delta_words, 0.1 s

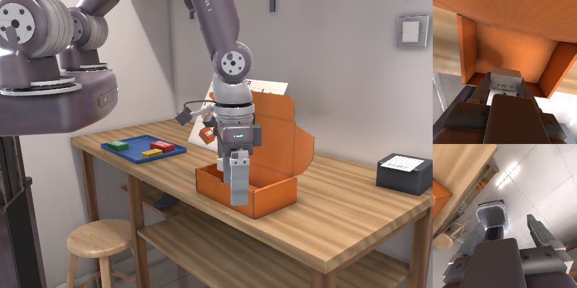R 26 265 670, -1 100 0, 10 0 -99, 94. L 31 328 996, -1 100 1, 63 1 -77, 55. Base. Camera 428, -1 26 96, 100 3 0

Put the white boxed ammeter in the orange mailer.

R right 0 open 1 L right 7 near 12 tipaway 0 close 10 B500500500
